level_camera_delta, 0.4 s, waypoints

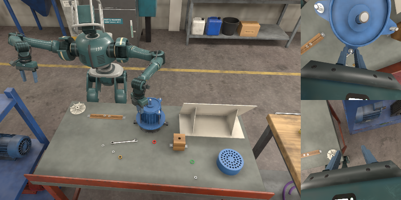R -767 751 970, -9 96 -26, -99 -6 9, 62. L -77 881 822, 0 100 0, 65 0 -76, 23. Base. Camera 1839, -1 69 72, 100 1 0

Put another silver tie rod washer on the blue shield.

R500501499500500500500 L495475500500501500500 B500500500
